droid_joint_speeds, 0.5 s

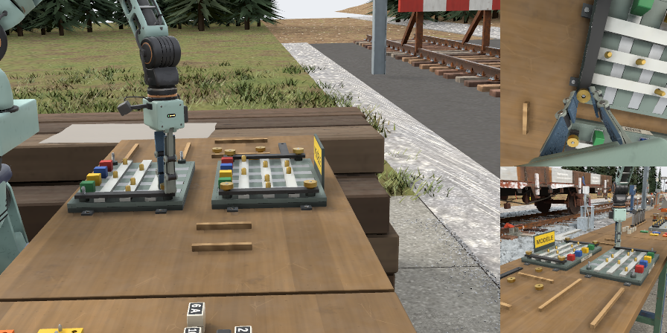R joints -41 46 -49 125 61 38 101, 414 -1 62, 0 0 -100, -44 90 0, 28. Torso joints 440. Base. Camera 573 -1440 439, 2 97 -24, 100 -2 -2

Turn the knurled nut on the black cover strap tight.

[0.01, 0.01, 0.01, 0.00, 0.00, 0.01, 0.02, 0.69, -0.001, 0.000, 0.000, 0.000]
